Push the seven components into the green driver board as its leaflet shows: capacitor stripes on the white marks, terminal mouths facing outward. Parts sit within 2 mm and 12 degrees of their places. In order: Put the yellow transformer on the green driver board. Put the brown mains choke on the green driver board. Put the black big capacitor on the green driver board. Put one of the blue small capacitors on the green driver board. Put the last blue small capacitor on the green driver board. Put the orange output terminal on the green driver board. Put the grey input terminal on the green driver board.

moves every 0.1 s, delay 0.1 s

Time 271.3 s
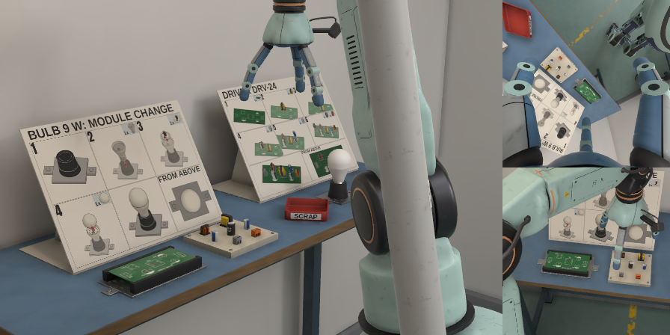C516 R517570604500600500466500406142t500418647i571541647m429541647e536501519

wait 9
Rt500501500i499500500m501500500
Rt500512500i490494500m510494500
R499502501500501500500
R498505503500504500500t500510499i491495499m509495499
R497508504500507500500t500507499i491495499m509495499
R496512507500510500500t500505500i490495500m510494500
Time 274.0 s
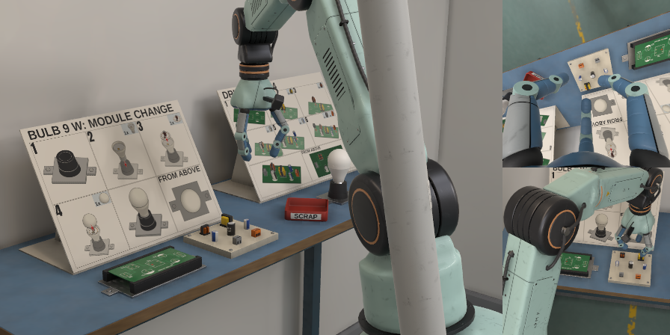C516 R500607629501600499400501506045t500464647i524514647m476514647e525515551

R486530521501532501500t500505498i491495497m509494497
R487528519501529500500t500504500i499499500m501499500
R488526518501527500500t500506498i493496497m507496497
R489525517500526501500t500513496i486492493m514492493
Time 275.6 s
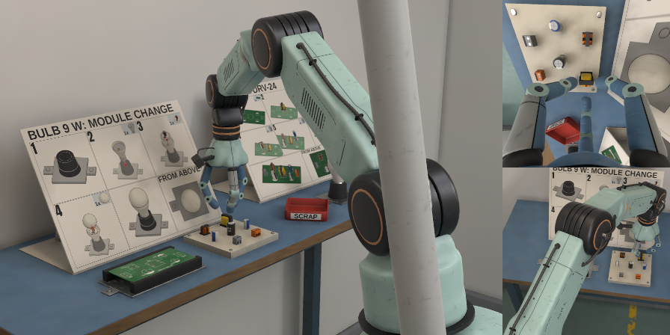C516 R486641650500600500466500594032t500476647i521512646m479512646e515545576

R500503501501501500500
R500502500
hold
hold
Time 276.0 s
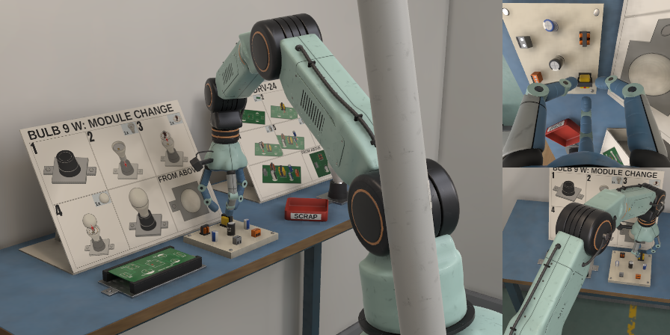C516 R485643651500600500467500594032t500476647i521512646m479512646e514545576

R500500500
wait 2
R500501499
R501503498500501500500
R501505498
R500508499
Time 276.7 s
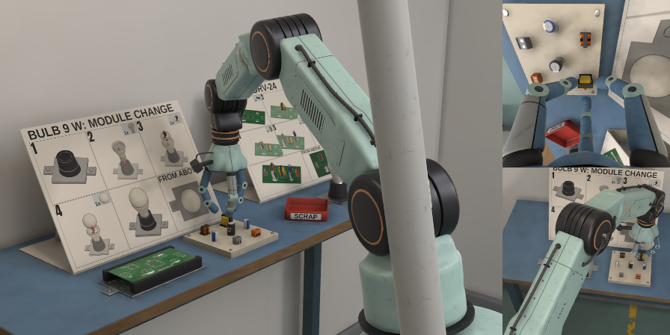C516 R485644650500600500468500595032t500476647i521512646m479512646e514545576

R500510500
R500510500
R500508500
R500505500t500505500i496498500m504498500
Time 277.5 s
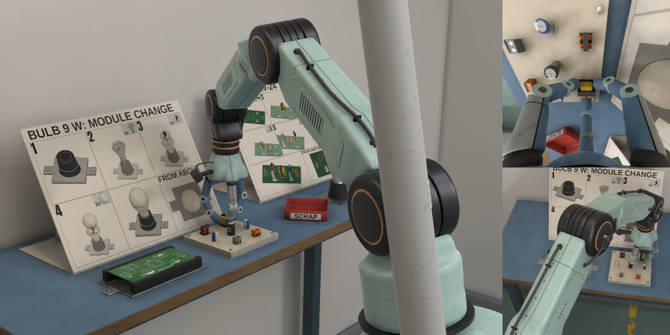C516 R486649650500600500468500595024t500481647i517510646m482510647e514547577

Rt500502499i498499499m502498499
Rt500505497i494497496m506496496
Rt500509495i490494494m510494494
Rt500509496i489494495m511494495
R500497500i490494495m510494495
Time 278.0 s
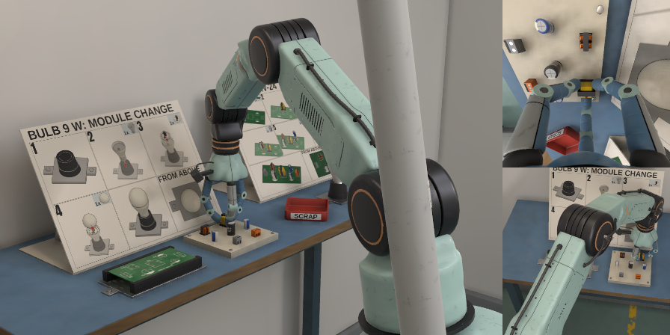C516 R486649650500600500468500595020t500482646i516509646m484509646e514547577

R500493500
R500489500
R500486499
R499484498499498500500
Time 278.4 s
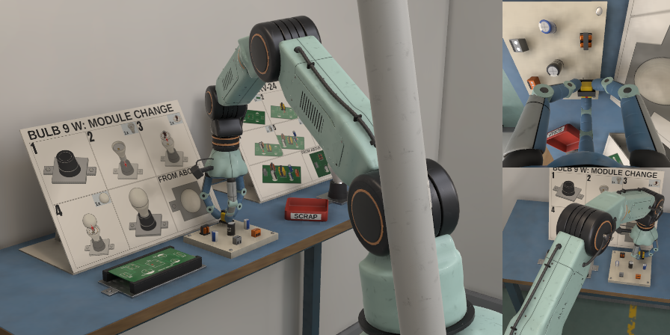C516 R486646650500600500468500595020t500483646i516509646m484509646e514546577

R498485497499494500500
R496490493500488500500
R494494487500481500500
R490496482500473500500
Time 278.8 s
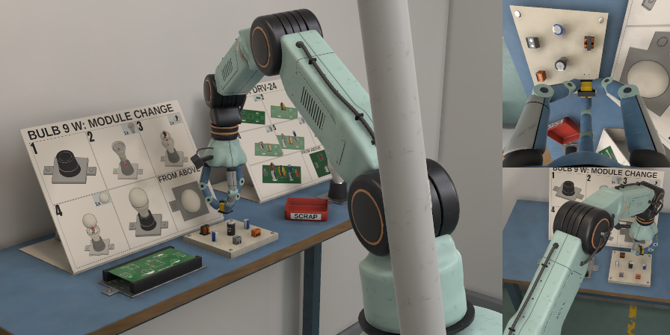C516 R485640648500600500459500591020t500483646i516509646m484509646e514543574

R487499477500465500500
R485500473500458500500
R484500470500454500500
R483500468499451500500
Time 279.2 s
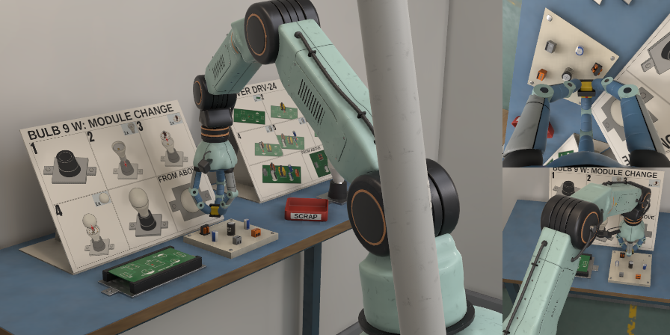C516 R479639639500600500420500559020t500483646i516509646m484509646e512537568

R482500467499449500500
R482500468500450500500
R483500468500450500500
R482500468499450500500
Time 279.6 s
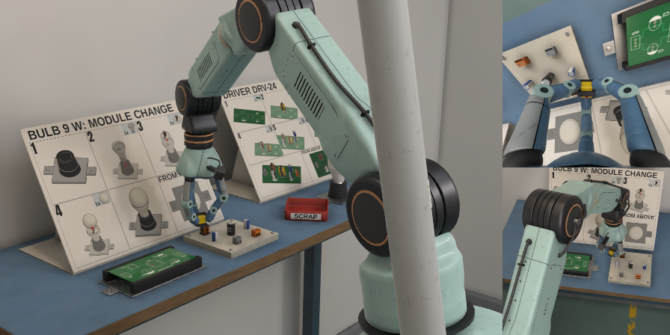C516 R472639625500600500401500489020t500483646i516509646m484509646e509531560

R482500468499450500500
R482500468500450500500
R483499468500450500500
R483500469499452500500
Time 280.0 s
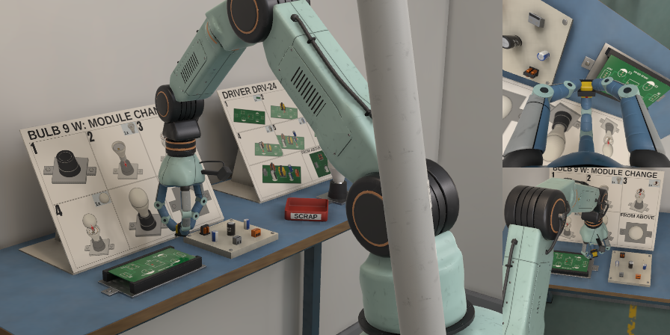C516 R464640610500600500436500423020t500483646i516509646m484509646e506527553

R484500470499453500500
R486500474499459500500
R488500477500465501500
R491501483500474501500
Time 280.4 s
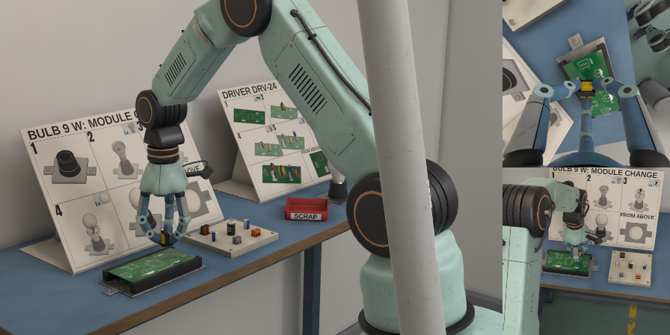C516 R457639597501600500500500400020t500483646i516509646m484509646e504524546

R493503488500481500500
R496505493499488500500
R498506496499494500500
R499507499500497500500
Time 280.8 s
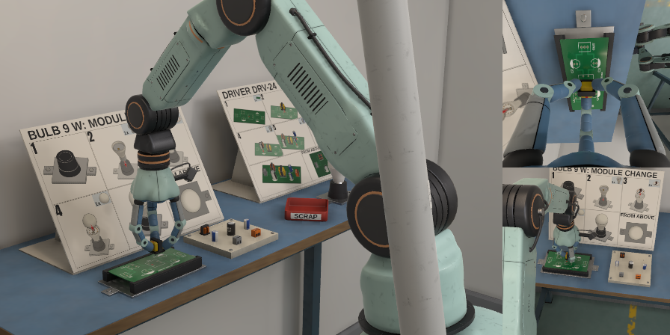C516 R454641592500600500530500405020t500483646i516509646m484509646e503523544

R500507500
R500506500
R500504500
hold
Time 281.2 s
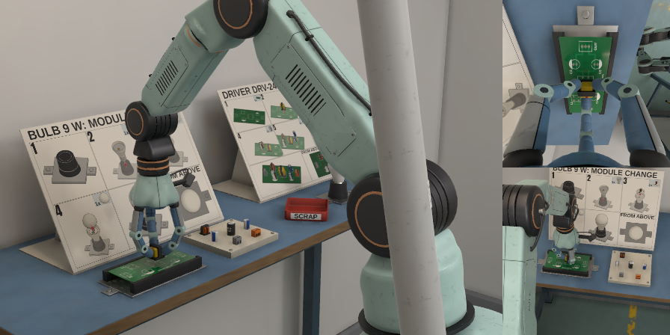C516 R454644591500600500533500405020t500483646i516509646m484509646e502525545

hold
hold
R499500500
R498500500500501500500
R498501500
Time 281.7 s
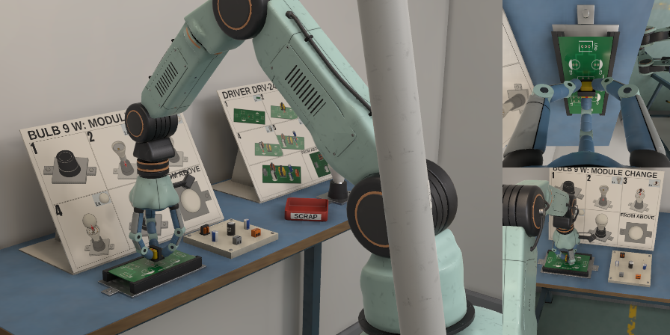C516 R454644591500600500532500405020t500483646i516509646m484509646e502525545

R499502500
R500502500
R500502500
R500502500
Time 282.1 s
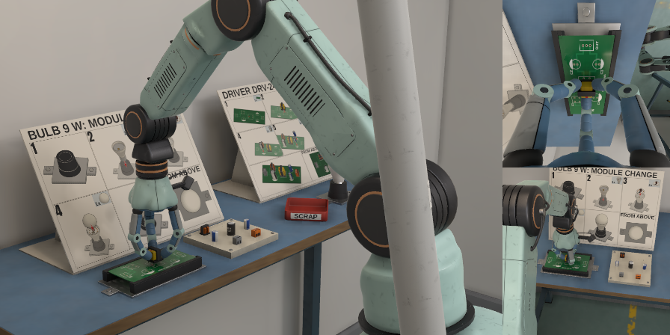C516 R454645591500600500532500405020t500483646i516509646m484509646e501525545

R500502500
R500503500
R500503500
R500502500
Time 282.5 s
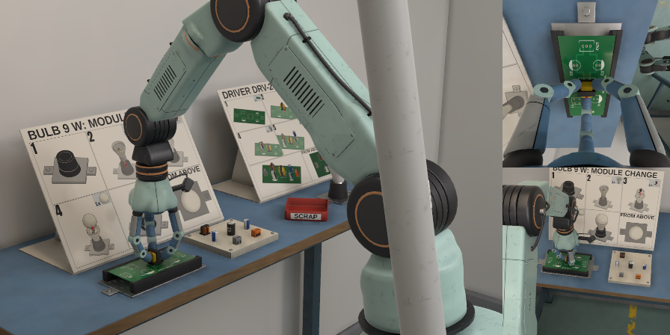C516 R454646591500600500532500405020t500483646i516509646m484509646e501526545

R500502500
hold
R500501500
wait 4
Rt500506497i492495496m507494496
Rt500502499i497498499m503498499
Rt500499500i501500500m499501500
Rt500497500i503502500m498502500
Rt500496500i503502500m497502500
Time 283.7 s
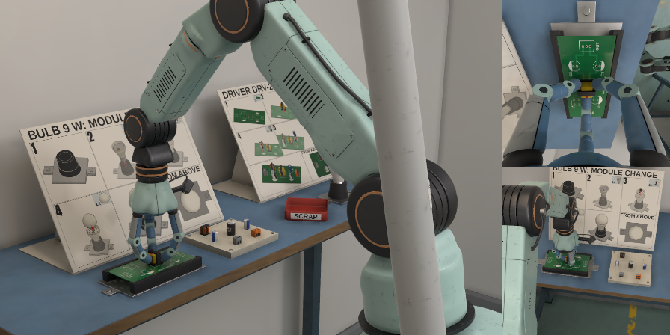C516 R454646591500600500532500405022t500482646i516510646m483510646e500526546

hold
Rt500498500
Rt500498500m499500500
Ri501500500
R500497500m499500500
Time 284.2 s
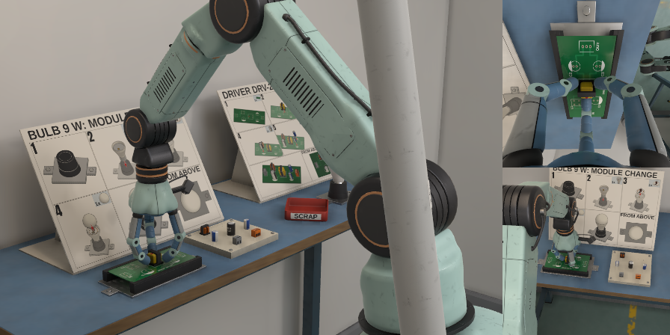C516 R454647591500600500532500405029t500477646i519511646m480512646e500526546

R500494500
R500491500
R501488501
R502486505500501500500
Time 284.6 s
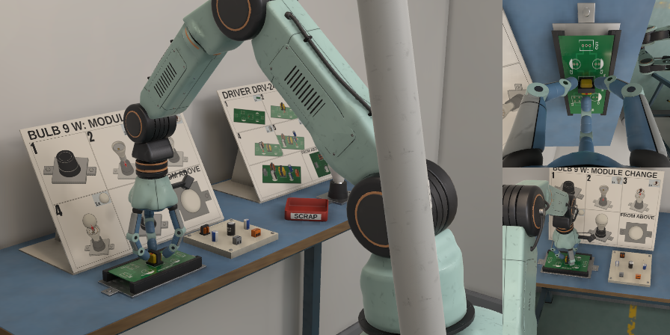C516 R454644591500600500532500405031t500476646i520511646m480512646e501525545

R505486511500503500500
R512490525500508500500
R518493540500513500500t500504500i497498500m504498500
R522496550500516500500t500502499i497498499m503498499
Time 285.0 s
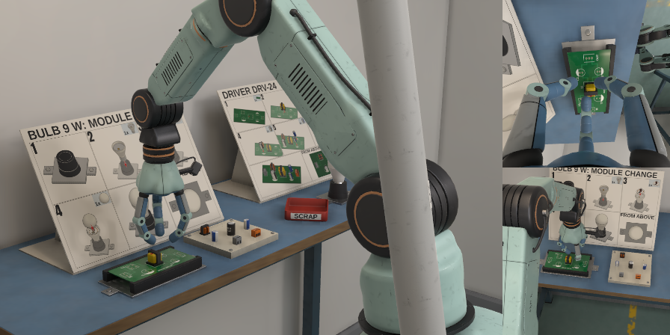C516 R457638599500600500523500403030t500477646i520511646m480512646e504524546

R525499554500517500500t500502500i498499500m502499500
R526501554500517500500t500502499i498499499m502499499
R525501553501517500500t500502501i499500501m501499501
R522503548501515500500t500501500i497499499m503498499
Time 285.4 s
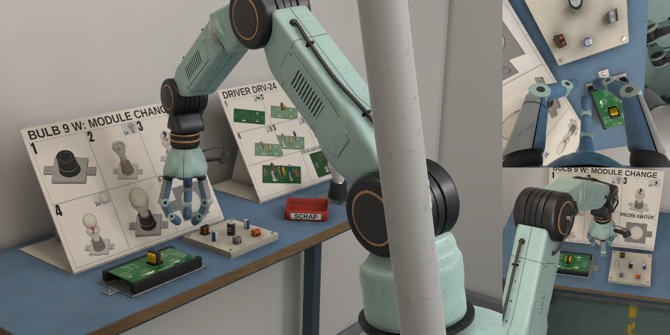C516 R468638623500600499498499400024t500480646i517510646m483510646e507530558

R517506538501512500500t500500501i500500501m500500501
R510508523501508499500
R505509511
R501509504500501500500
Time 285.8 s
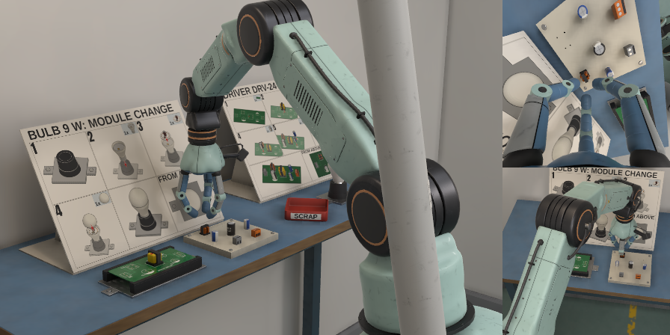C516 R474641637500600500482500402023t500480647i517510647m483510647e509538567

R500508501
R500506500
R500504499
hold
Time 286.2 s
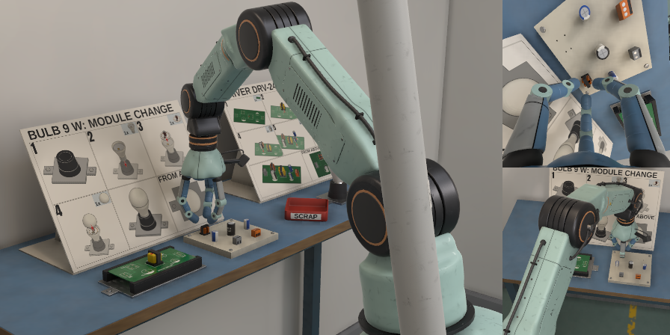C516 R474644638500600500482500402023t500480647i517510647m483510647e509540569

R500501500
hold
hold
R500504500
R500508500500501500500
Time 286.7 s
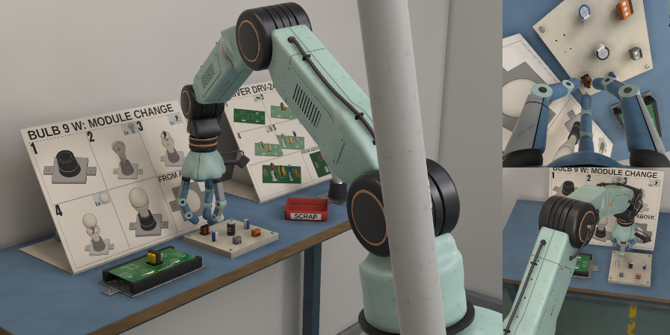C516 R474644638500600500482500402023t500480647i517510647m483510647e509540569

R500510500
R500510500
R500508500
R500505500t500505500i495497500m505497500
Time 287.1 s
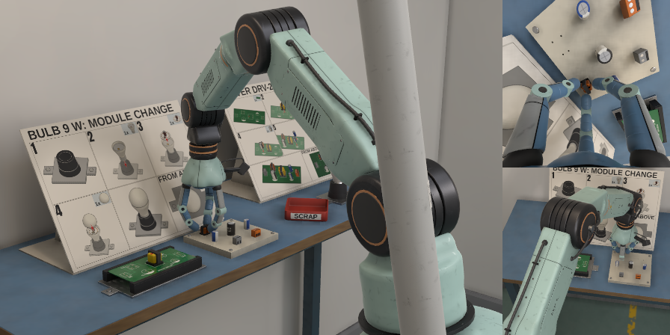C516 R474648637500600500481500402023t500480647i517510647m483510647e508542570

hold
Rt500506500i495497500m505497500
Rt500501500i495497500m501499500
Rt500504498i495497497m505497497
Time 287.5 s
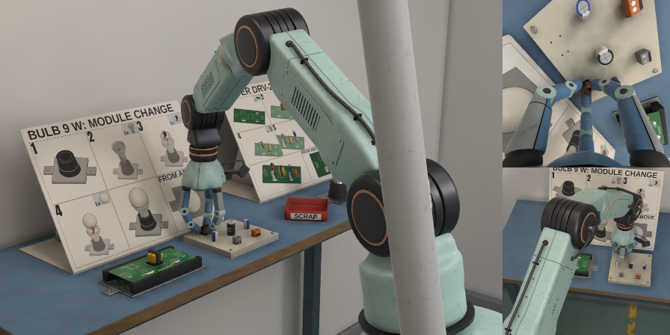C516 R474649637500600500481500402015t500484648i513508648m486508648e508542571

Rt500507496i492495494m510494494
Ri492496495
R500496500i493496496
R500492500m508495496
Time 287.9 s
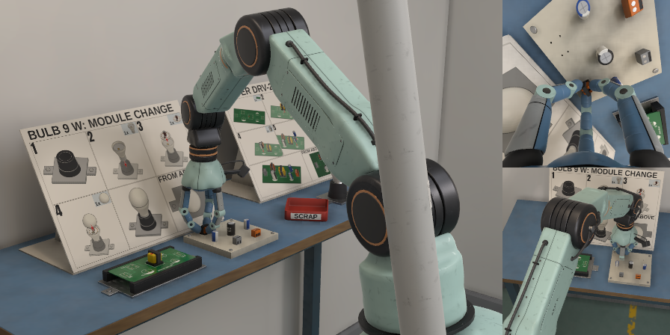C516 R474649637500600500481500402013t500485647i512507646m487507647e508542571

R500486500
R499482499500501500500
R495481493500507500500
R490482484500514500500
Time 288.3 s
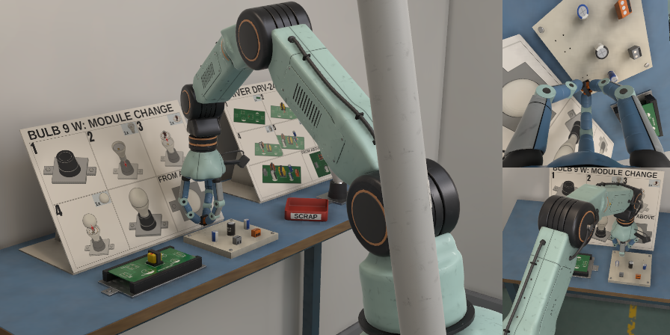C516 R474643637500600500479500402013t500485647i512507646m487507647e509540569

R481487470500526500500
R474493458500538499500
R469497450500545499500t500507497i492496496m509494495
R467499447500548500500t500508496i491495495m510493494
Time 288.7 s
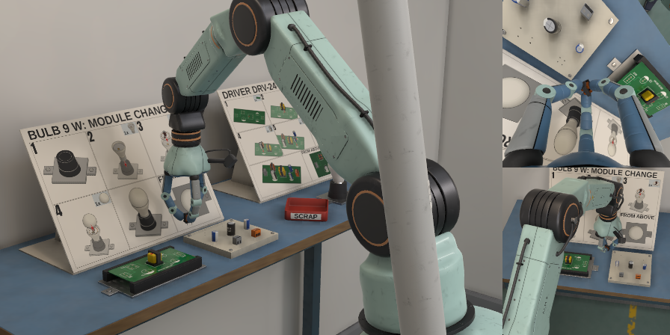C516 R465638622501600500438501421013t500485647i512507646m487507647e507533561

R466500446500549500500t500509496i490494495m511493494
R466500446499549500500
R469502450499545501500
R473505457500539501500
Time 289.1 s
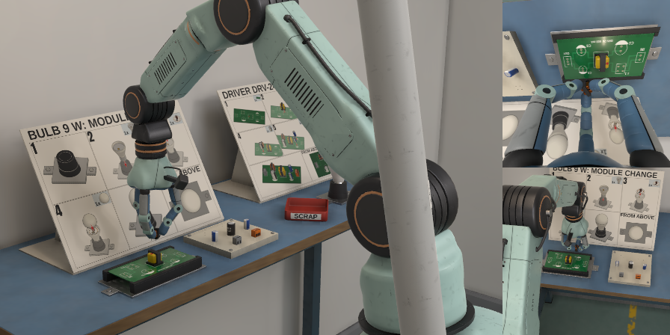C516 R451638599501600500402501481013t500485646i512507646m487507647e502527548

R480507468500530500500
R489510482499518500500
R495512492499508500500
R499511498
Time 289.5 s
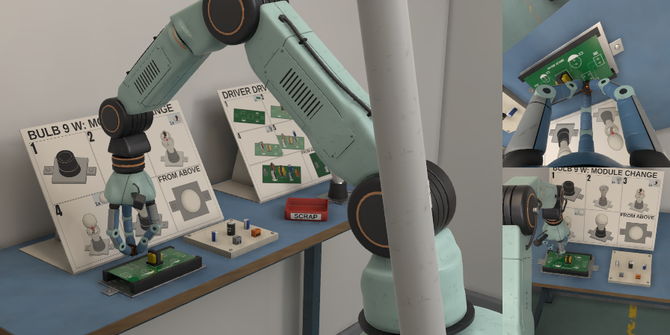C516 R443642587501600500402500519013t500485646i512507646m487507647e498527543

R500507500
R500505500
R500503500
hold
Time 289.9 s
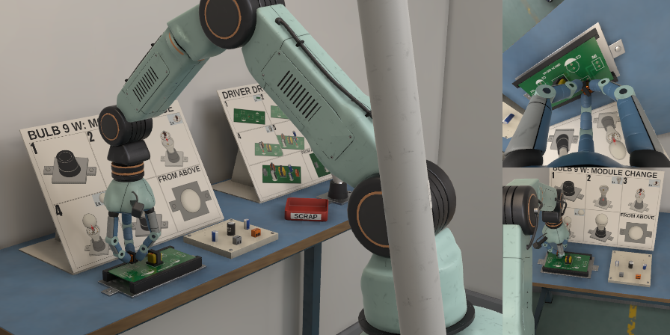C516 R443645587500600500402500519013t500485646i512507646m487507647e497528543

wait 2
R500501501500501500500
R500502501
R500503500i490495495m511492494
R500503500
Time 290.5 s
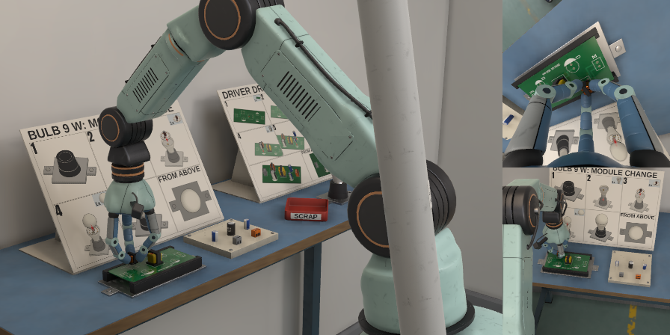C516 R443645587500600500402500520013t500485646i512507646m487507647e496529544

R500502500
R500502500
R500502500
R500502500
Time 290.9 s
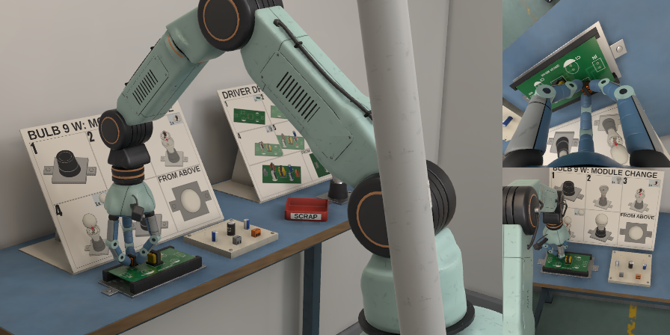C516 R443646587500600500402500520013t500485646i512507646m487507647e496529544

R500502500
R500502500
hold
hold
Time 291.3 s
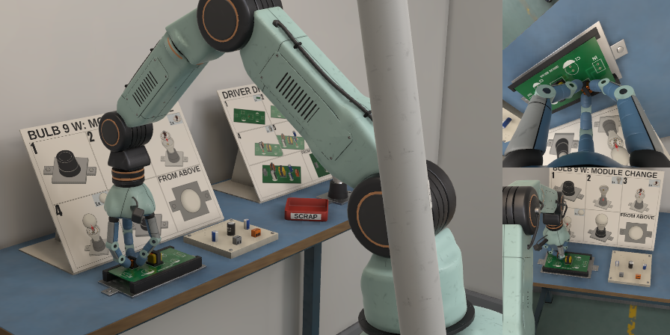C516 R443647587500600500402500520013t500485646i512507646m487507647e496529544

hold
Rt500508497i492495496m509493495
Rt500503498i496498498m504497498
Rt500499500i501500500m499500500
Rt500497500i502502500m498501500
Rt500496500i503502500m497502500
hold
Rt500499500i502501500m498501500
Ri502501500
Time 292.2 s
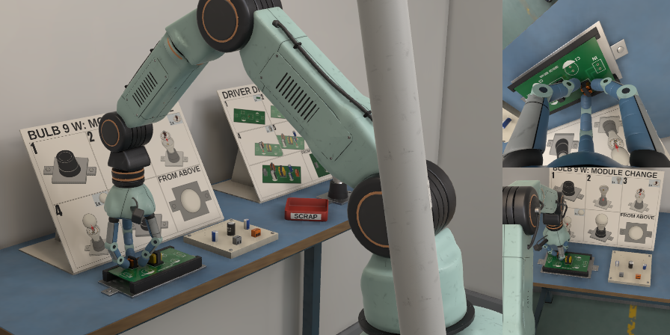C516 R443647587500600500402500520021t500481647i515509646m484509647e496530544

hold
R500498500
R500494500
R500490501
R501487502
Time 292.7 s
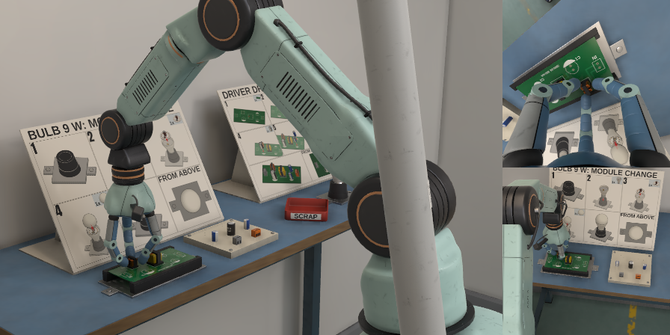C516 R443646587500600500402500520022t500481647i517510646m483509647e496529544

R508487508500502500500
R517487518500504500500
R529491531500506500500
R539496542500508500500
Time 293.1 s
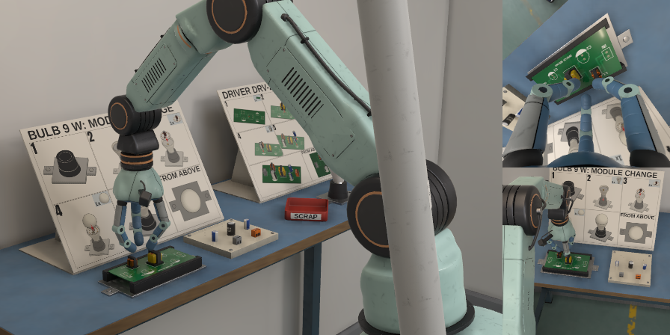C516 R448640593500600500403500524023t500481647i517510647m483509647e499526544

R545499548500509500500
R547500550500510500500
R546500549500510499500
R547500550500510499500
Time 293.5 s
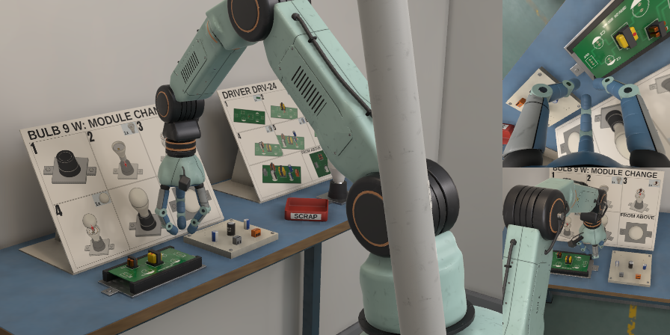C516 R468639614500600500407500537023t500481647i517510647m483509647e507526553

R543501546500509500500
R539502542501509500500
R529503531501506500500
R517504518501504500500
